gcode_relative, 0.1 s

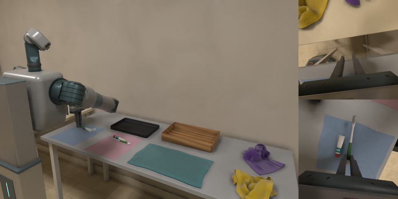R 476 182 855, -1 0 -100, -99 -10 1, 14. L 599 426 879, 1 0 -100, 100 -2 1, 31. Base. Camera -642 -1046 1532, 85 45 -28, 47 -88 1

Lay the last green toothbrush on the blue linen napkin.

T1 G91 G1 X4.9 Y7.1 Z-1.5 A-0.1 B-0.2 C-1.7 S11.5
T2 G91 G1 X0.3 Y2.0 Z0.2
